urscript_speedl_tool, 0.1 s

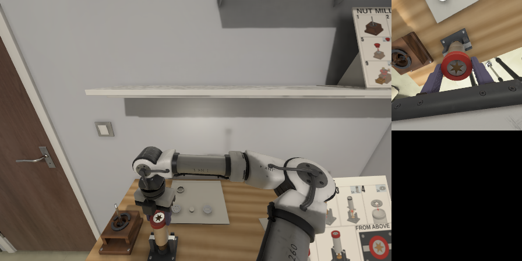R -122 431 290, 0 100 1, 98 0 -22, 57. Base. Camera 606, 0 38 93, 100 0 0

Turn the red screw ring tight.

speedl(in_tool([0.000, 0.000, 0.000, 0.00, 0.00, 0.00]), a=5)
rq_move(70)
set_base([0.000, 0.000, 0.00])
